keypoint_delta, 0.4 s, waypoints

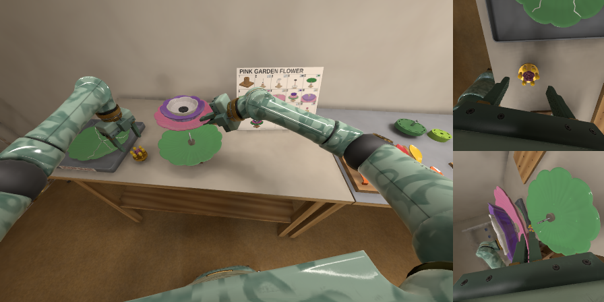R -79 338 438, -81 51 30, 47 86 -18, 4. L -386 432 425, 1 100 1, 35 -2 93, 76. Base. Camera 550, 0 76 65, 100 0 0

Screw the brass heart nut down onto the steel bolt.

R508543494498500492493493495 L500500500 B500500500
